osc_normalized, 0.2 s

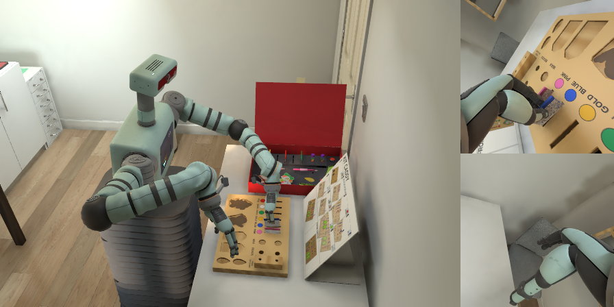R 400 -473 349, 0 0 -100, 64 -77 0, 81, tips 13 -10 103, 18 89 104, 3 90 105. L 510 -85 59, 12 -1 -99, 0 100 -1, 0, tips 13 -33 104, 18 -46 105, 4 -46 106. Base. Camera 562 -1288 1266, -13 80 -59, 99 14 -4

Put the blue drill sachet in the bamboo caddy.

[0.000, 0.000, 0.000, 0.000, 0.000, 0.000, -1.00, 0.000, 0.000, 0.000, 0.000, 0.000, 0.000, 0.000, 0.000, 0.000, 0.018, -0.004, -0.060, -0.004, 0.088, 0.000, 1.00, 0.000, 0.000, 0.000, 0.000, 0.000, 0.000, 0.000, 0.000, 0.000, 0.000, 0.000, 0.000]
